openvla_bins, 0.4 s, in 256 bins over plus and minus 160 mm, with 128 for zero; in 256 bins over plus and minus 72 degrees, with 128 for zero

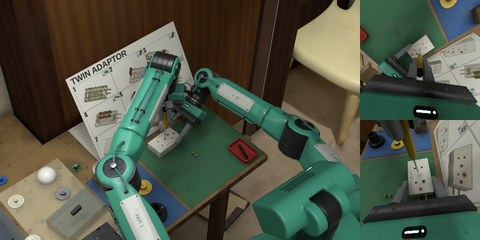R -28 46 1932, -56 82 7, -72 -53 46, 57. L -46 -13 1834, -2 67 74, -100 -3 1, 13. Camera 1493, 2 -67 -74

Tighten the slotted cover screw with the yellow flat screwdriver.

128 128 128 128 128 128 110 129 127 128 130 76 70 0
